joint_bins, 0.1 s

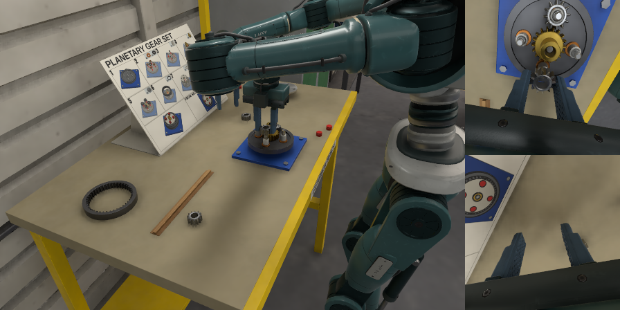R joints 71 20 -85 60 -105 80 -95, 571 -142 44, 1 0 -100, -71 -70 0, 50. L joints 82 24 -102 111 78 -79 -1, 361 43 93, 0 1 -100, -100 0 0, 32. Torso joints 492. Base. Camera 58 828 563, 39 -74 -55, -90 -44 -4

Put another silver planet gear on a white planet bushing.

128 128 128 128 128 128 128 115 127 128 127 127 127 129 128 51 128 128 128 128
